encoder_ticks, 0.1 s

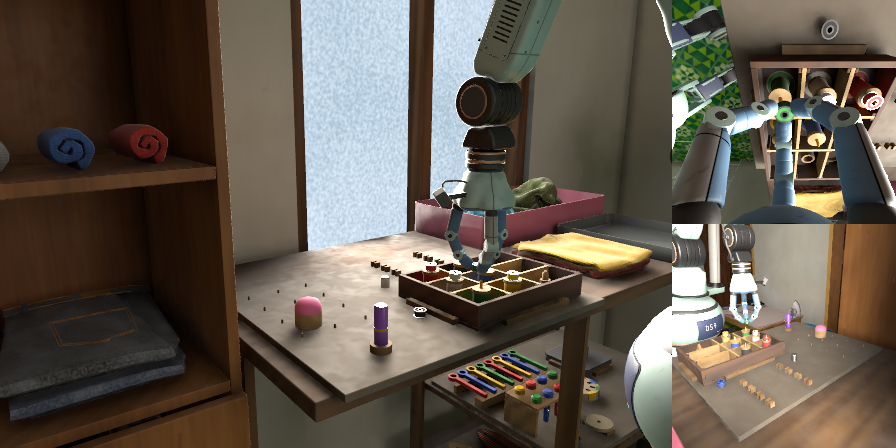R joints 13 13 137 4 22 34, 305 -74 107, 2 -1 -100, 63 -77 1, 15, tips 0 -16 146, 14 8 146, -13 7 146. Torso joints 277. Base. Camera 1 731 366, 57 -79 -23, -81 -59 -2
2194,2191,3604,2096,2301,2435,15,0,-16,146,14,8,146,-13,7,146,277,0,0,2048

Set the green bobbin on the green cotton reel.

2194,2198,3616,2091,2286,2441,0,0,-8,142,4,1,140,-3,3,142,278,0,0,2048
